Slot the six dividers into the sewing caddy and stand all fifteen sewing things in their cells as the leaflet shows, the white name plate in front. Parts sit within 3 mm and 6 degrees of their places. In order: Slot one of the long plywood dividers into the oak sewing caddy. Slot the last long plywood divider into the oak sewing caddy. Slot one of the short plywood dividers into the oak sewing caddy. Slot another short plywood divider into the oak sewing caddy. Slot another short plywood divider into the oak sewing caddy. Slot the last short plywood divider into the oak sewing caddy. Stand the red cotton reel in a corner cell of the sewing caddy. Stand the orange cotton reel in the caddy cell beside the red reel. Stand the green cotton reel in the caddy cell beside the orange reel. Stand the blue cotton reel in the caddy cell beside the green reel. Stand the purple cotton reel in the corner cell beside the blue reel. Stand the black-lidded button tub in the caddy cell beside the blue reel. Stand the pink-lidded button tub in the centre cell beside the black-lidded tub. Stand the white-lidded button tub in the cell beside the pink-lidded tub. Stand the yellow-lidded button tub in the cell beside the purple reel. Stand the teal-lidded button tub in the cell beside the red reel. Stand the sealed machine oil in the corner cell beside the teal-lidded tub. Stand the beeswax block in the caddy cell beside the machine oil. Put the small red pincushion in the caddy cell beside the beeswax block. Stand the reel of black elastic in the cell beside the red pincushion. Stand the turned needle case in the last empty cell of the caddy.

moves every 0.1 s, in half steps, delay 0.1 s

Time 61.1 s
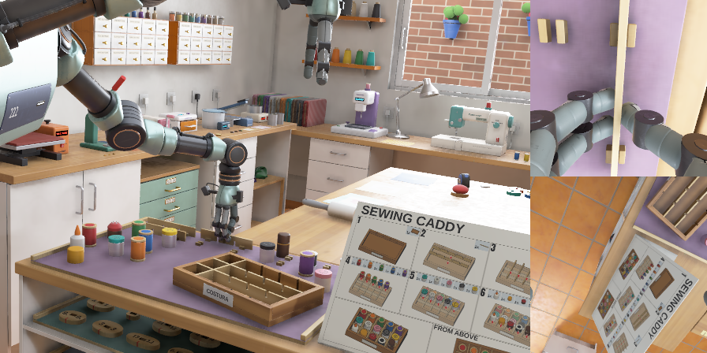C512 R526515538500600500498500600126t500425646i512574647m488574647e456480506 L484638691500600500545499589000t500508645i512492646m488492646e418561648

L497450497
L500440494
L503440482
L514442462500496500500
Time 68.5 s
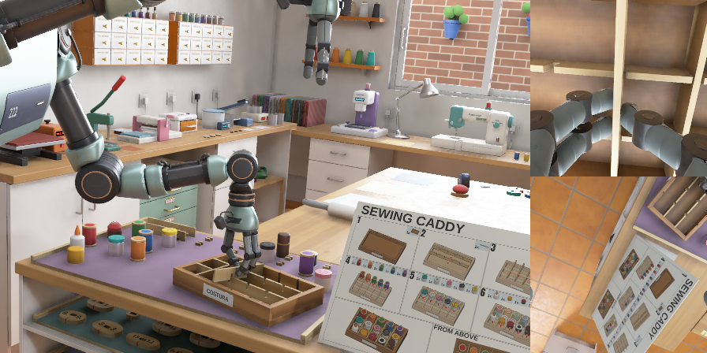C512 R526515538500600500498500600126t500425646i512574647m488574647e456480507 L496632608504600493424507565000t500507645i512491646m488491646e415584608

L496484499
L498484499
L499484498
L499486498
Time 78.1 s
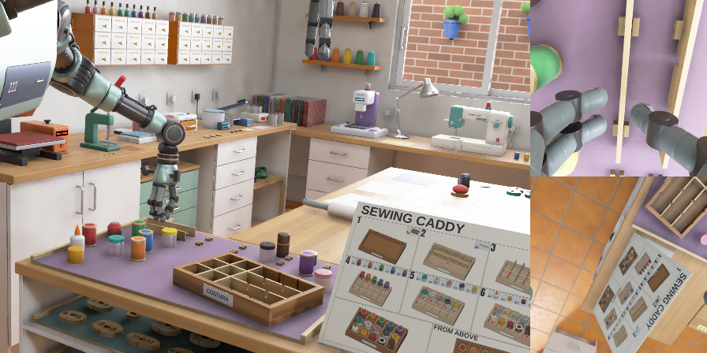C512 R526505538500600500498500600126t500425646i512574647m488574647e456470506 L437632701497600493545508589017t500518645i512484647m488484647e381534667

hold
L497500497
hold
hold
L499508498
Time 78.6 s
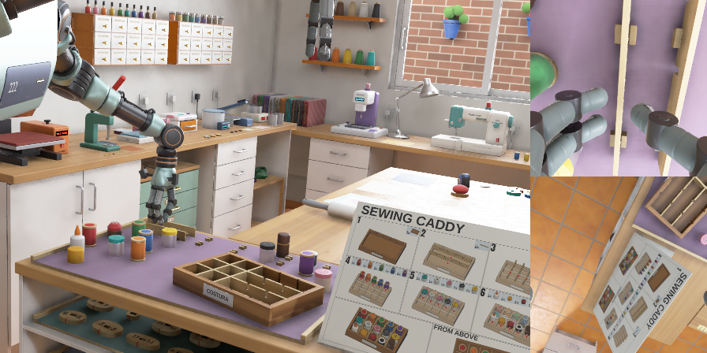C512 R526505538500600500498500600126t500425646i512574647m488574647e456470506 L437633702497600493545508589017t500518645i512484647m488484647e381536666

L499518498500502500500
L499524498
L499522498t500497500i500505500m500505500
L497516497502500501500t500496500
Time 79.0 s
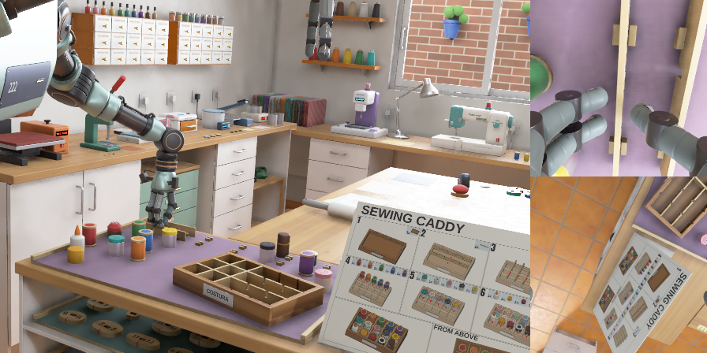C512 R526505538500600500498500600126t500425646i512574647m488574647e456470506 L437637702497600493546508589017t500518645i512484647m488484647e383541663

L497510497t500496500i500506500m500505500
Lt500496501i500506500m500506500
Lt500496501i500506500m500505500
Lt500495500i500506500m500506500
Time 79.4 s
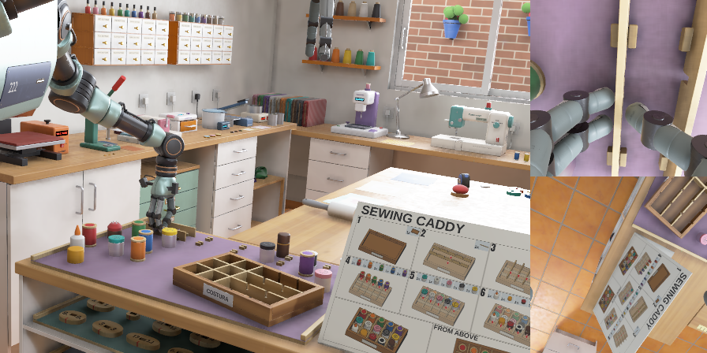C512 R526505538500600500498500600126t500425646i512574647m488574647e456470506 L437639701497600493546508589007t500513645i512490647m488489647e383543662

Lt500494500m500505500
Lt500492496i500506497m500506497
Lt500485492i500512494m500511494
L496496499t500479487i500517490m500516490
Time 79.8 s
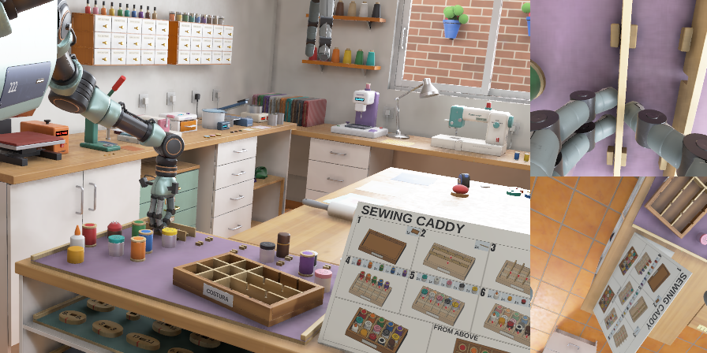C512 R526505538500600500498500600126t500425646i512574647m488574647e456470506 L437639702496600494546507589001t500510646i512493647m488493647e383543662

L498486499m500516492
L499474498t500480489i500517491
L501458496
L504448491
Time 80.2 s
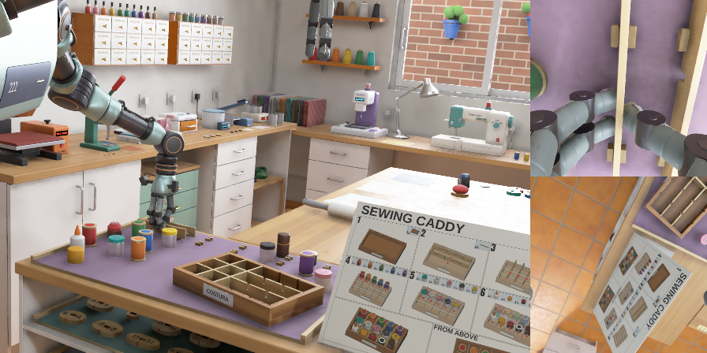C512 R526505538500600500498500600126t500425646i512574647m488574647e456470506 L437637702497600494546507589000t500509645i512493646m488493646e382541663

L518440478
L534438459500498500500
L551444439498492499500
L565454426498486499500
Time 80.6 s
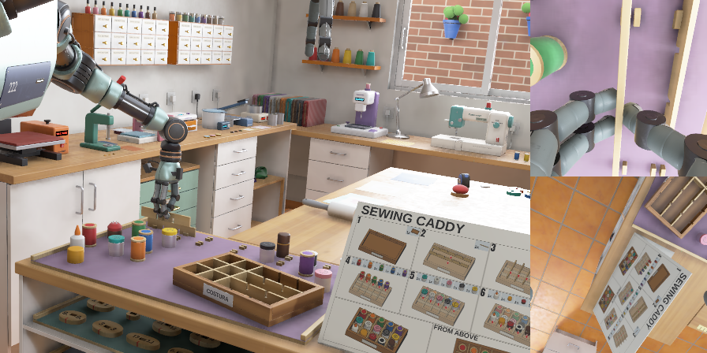C512 R526505538500600500498500600126t500425646i512574647m488574647e456470506 L443625696497600494545507589000t500509645i512493646m488493646e381528669

L570470423499478502500
L567482427499470502500
L566488429500466500500
L565492428500464500500
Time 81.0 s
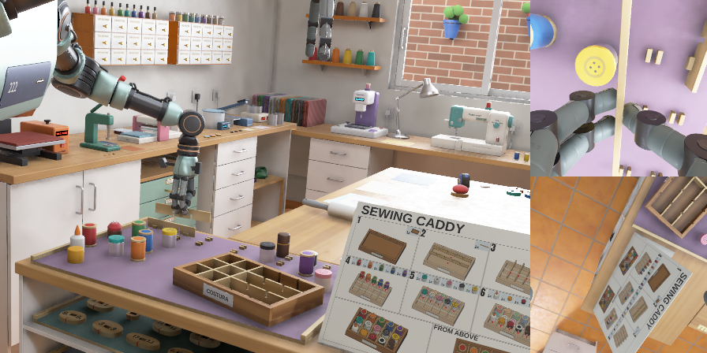C512 R526505538500600500498500600126t500425646i512574647m488574647e456471506 L455620683497600493531508595000t500509645i512493646m488493646e384536666

L566492422499460502500
L562492421499460502500
L563494417499460502500
L559494416500460500500
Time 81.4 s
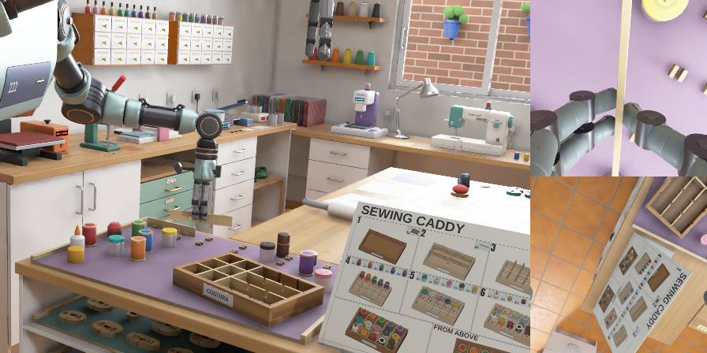C512 R526505538500600500498500600126t500425646i512574647m488574647e456470506 L469619668498600492504508600000t500509645i512493646m488493646e393550657

L557494416500460500500
L554492415499460502500
L553494410499460502500
L549494409499460502500
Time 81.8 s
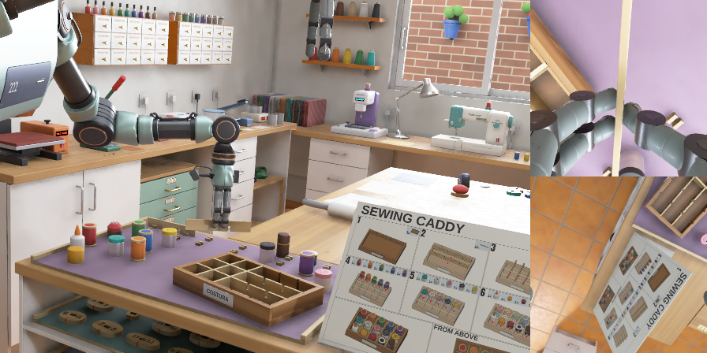C512 R526505538500600500498500600126t500425646i512574647m488574647e456470507 L483618649499600491473508596000t500509645i512493646m488493646e406563641

L547494407499460502500
L543492408499460502500
L542494405499460502500
L540494403499460502500
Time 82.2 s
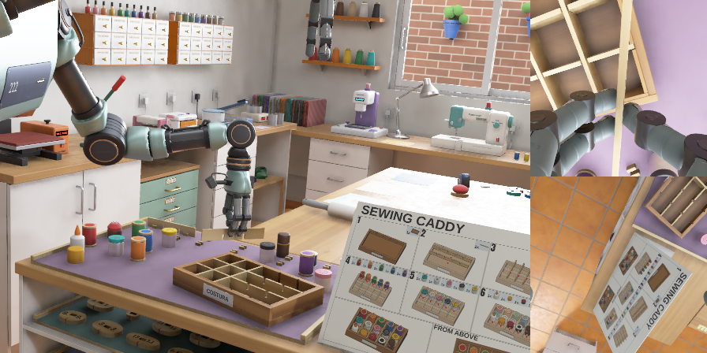C512 R526505538500600500498500600126t500425646i512574647m488574647e456470507 L493617630500600491446508584000t500509645i512493646m488493646e415569626

L541496399499464502500
L542498395499468502500
L541500401499478502500
L536506412500486500500
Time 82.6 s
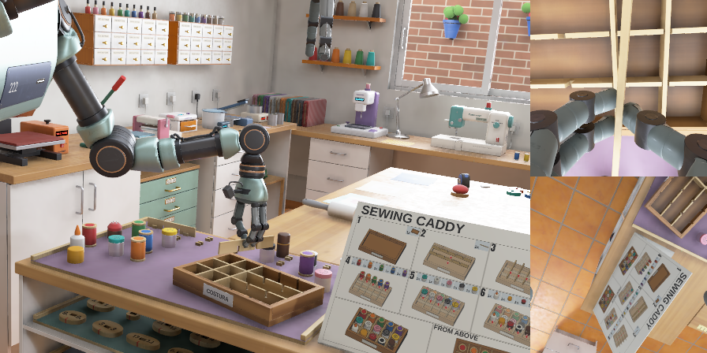C512 R526505538500600500498500600126t500425646i512574647m488574647e456470507 L501617613501600490429507570000t500509645i512493646m488493646e422570612

L522520442
L512534464
L504536486
L499528496
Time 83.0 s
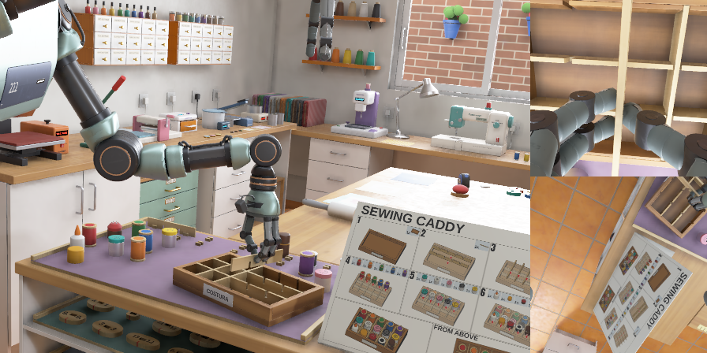C512 R526505538500600500498500600126t500425646i512574647m488574647e456470507 L507622599501600491425507565000t500509645i512493646m488493646e427570600

L498516499
hold
hold
L499496498500498500500
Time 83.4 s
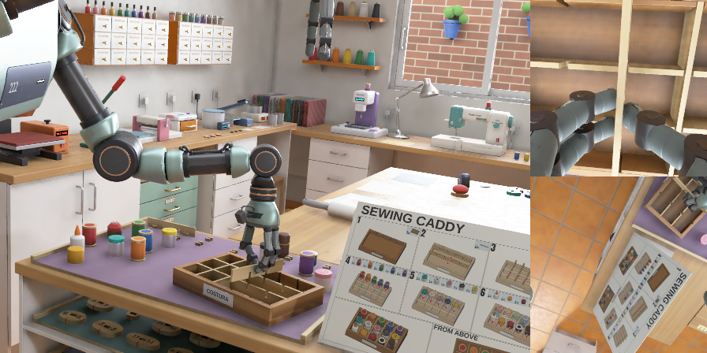C512 R526505538500600500498500600126t500425646i512574647m488574647e456470507 L507626599501600490425507566000t500509645i512493646m488493646e427570600

hold
Lt500481491m500517492
hold
L496502499498500499500
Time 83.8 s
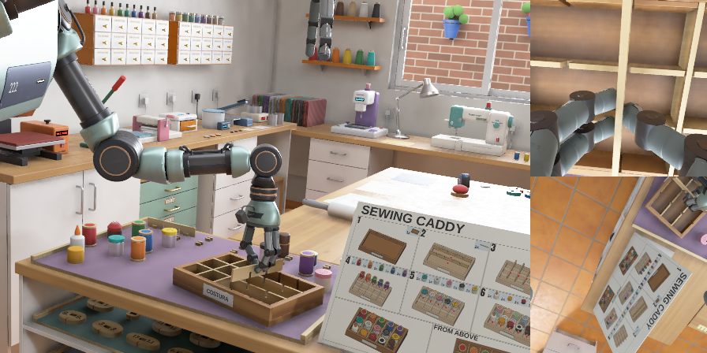C512 R526505538500600500498500600126t500425646i512574647m488574647e456470507 L507626599501600490424507565000t500509645i512493646m488493646e427570600

L496506499494500498500
L496508501494498498500
L496506501
L495504503500498500500
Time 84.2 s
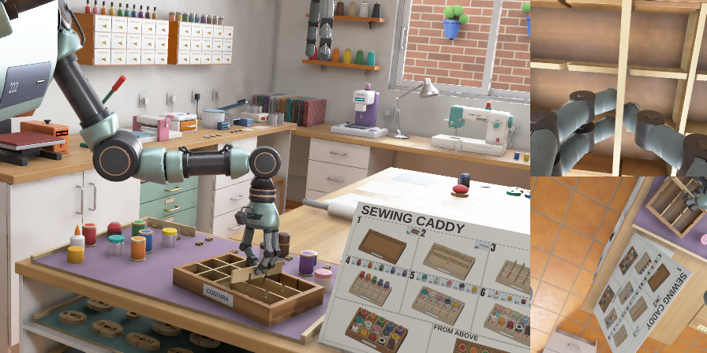C512 R526505538500600500498500600126t500425646i512574647m488574647e456470507 L507627599502599487424510564000t500509645i512493646m488493646e426570602

L495502503500498500500
L495502503
L498502501502500499500
L498504499505502497500
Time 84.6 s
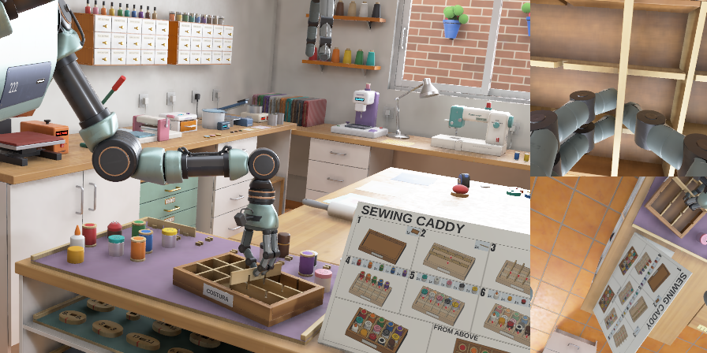C512 R526505538500600500498500600126t500425646i512574647m488574647e456470507 L507628600502599487423510563000t500509645i512493646m488493646e425570602

L499504498505502495500
hold
L501500498503500497500
L502498499503498497500
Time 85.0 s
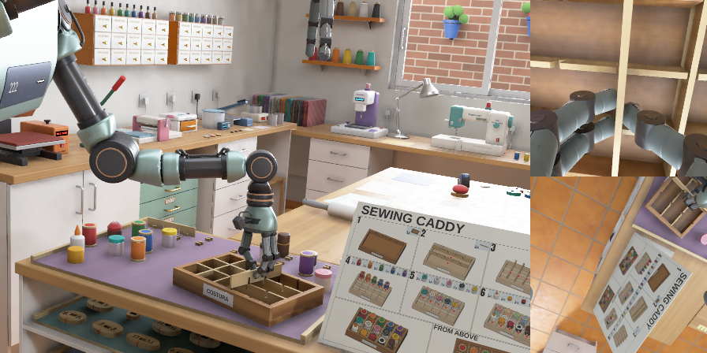C512 R526505538500600500498500600126t500425646i512574647m488574647e456470507 L507629600504599490424510564000t500509645i512493646m488493646e424571601

L501498498
L501498498502498499500
L503500497
L501500496
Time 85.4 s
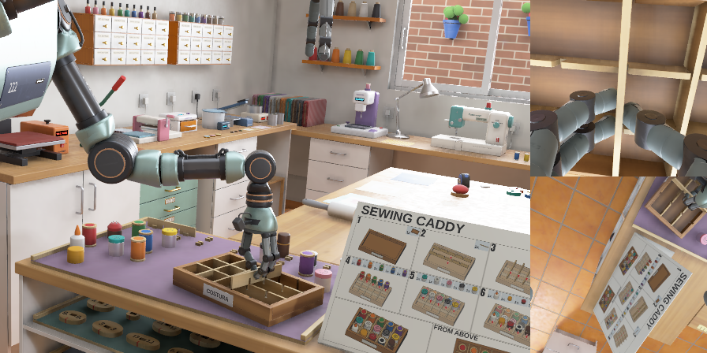C512 R526505538500600500498500600126t500425646i512574647m488574647e456470507 L507629599505600492423509564000t500509645i512493646m488493646e424571600

L499502498
L494504498500502500500
hold
hold
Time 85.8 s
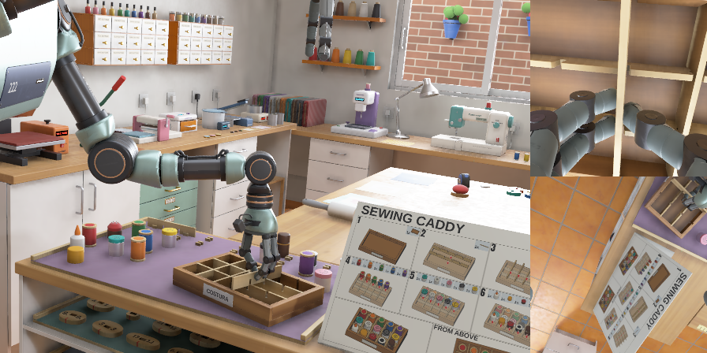C512 R526505538500600500498500600126t500425646i512574647m488574647e456470507 L507630599505600492424509564000t500509645i512493646m488493646e424571600

L496498499501502498500
hold
hold
hold
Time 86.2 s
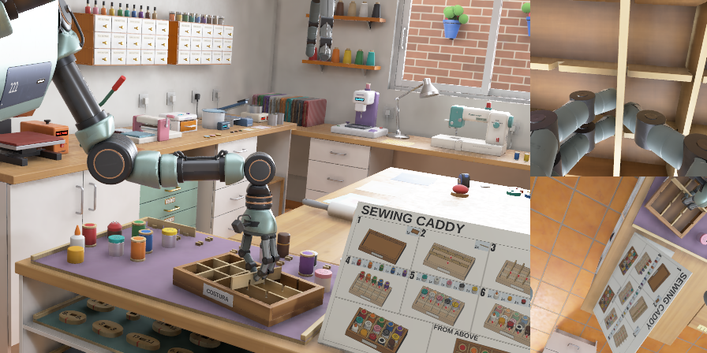C512 R526505538500600500498500600126t500425646i512574647m488574647e456470507 L507630599506599492424510565000t500509645i512493646m488493646e423572600

hold
L498500499
hold
hold
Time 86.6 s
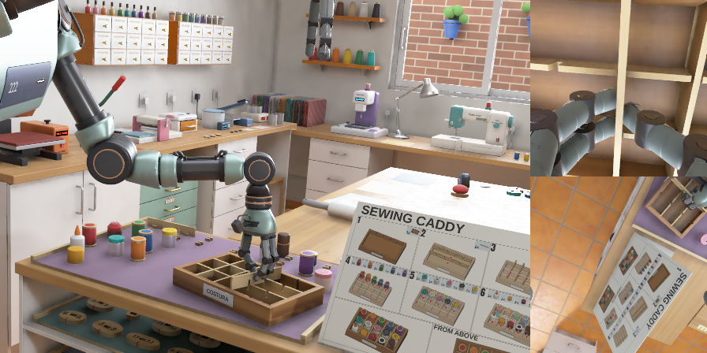C512 R526505538500600500498500600126t500425646i512574647m488574647e456470507 L507630599506599492424510565000t500509645i512493646m488493647e424572600

hold
L498494499
L498490499
L498488499
L496486499
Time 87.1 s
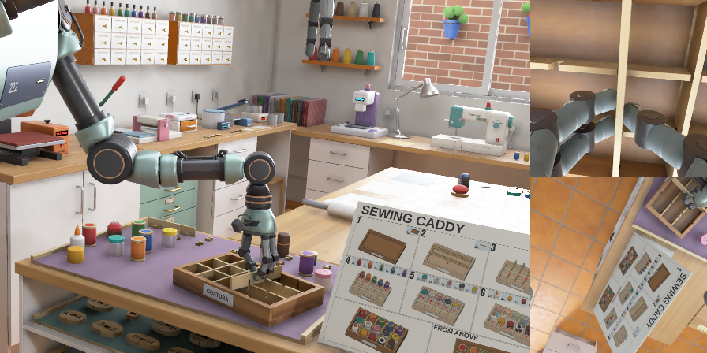C512 R526505538500600500498500600126t500425646i512574647m488574647e456470507 L507630599506599492424510565000t500509645i512493646m488493647e423572600

L496486499
L498484499
L499484498
L499484498
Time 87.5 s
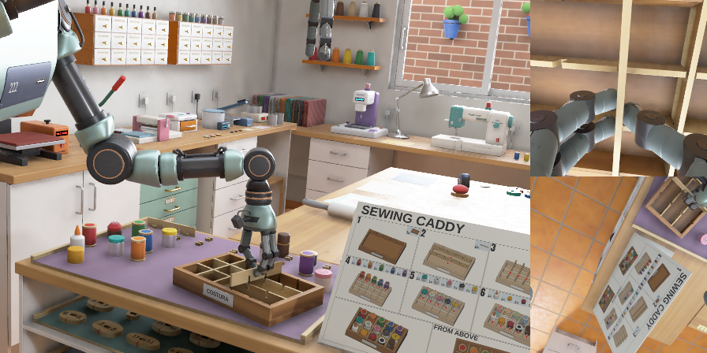C512 R526505538500600500498500600126t500425646i512574647m488574647e456470507 L507627600506599492425510565000t500509645i512493646m488493647e423572600

L497486497
L498488499
hold
hold
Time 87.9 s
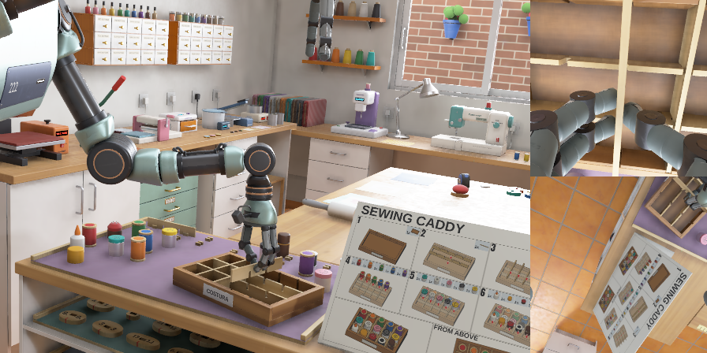C512 R526505538500600500498500600126t500425646i512574647m488574647e456470507 L507625599506599492425510565000t500509645i512493646m488493647e423572600

hold
L497498497499500502500
L496502499498500506500
L496504499498500508500
L498506501498500506500
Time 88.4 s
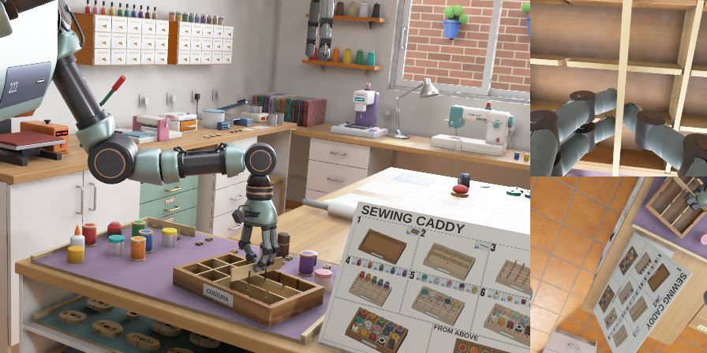C512 R526505538500600500498500600126t500425646i512574647m488574647e456470507 L507626600503600491424508565000t500509645i512493646m488493647e425571601

L498508499
L498510499
L499506496
L502502494500502500500
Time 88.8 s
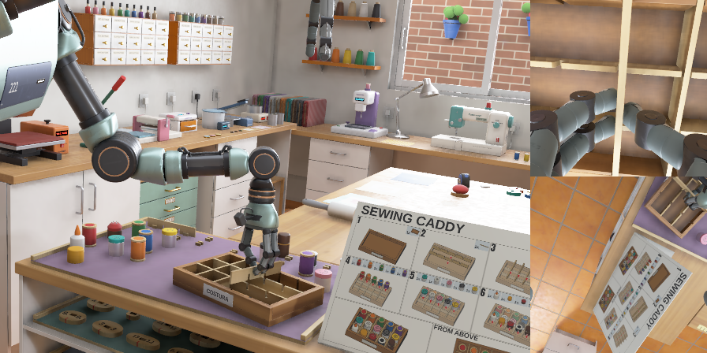C512 R526505538500600500498500600126t500425646i512574647m488574647e456470507 L507628600501600491424507565000t500509645i512493646m488493646e426570601

L504500493
L503502495501502498500
L502502499503500497500
L500504500505498495500
